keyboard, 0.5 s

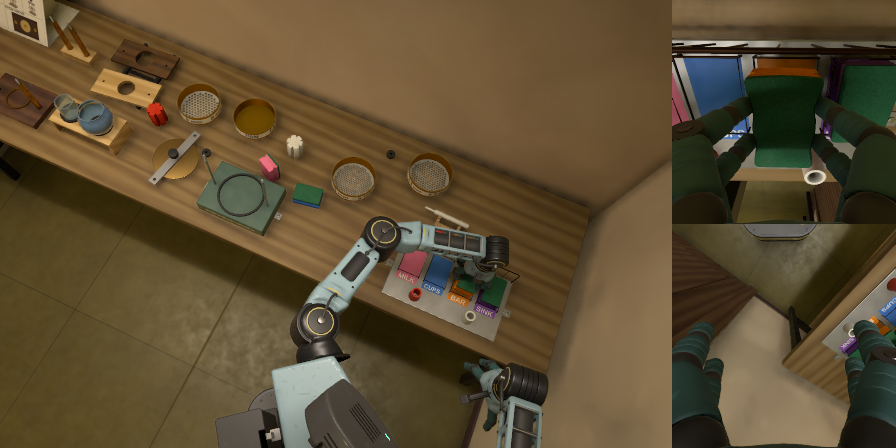R 374 1167 75, 0 100 0, -23 0 97, 112, tips 19 -66 131, 19 66 131, -19 66 131, -19 -66 131. L 449 1424 419, -1 100 0, 91 1 -41, 47, tips 19 31 132, 19 -32 131, -19 -32 132, -19 32 132. Base. Camera 2283, 4 93 38, 100 -4 0

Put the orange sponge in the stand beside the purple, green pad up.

L> d3 f11 x15
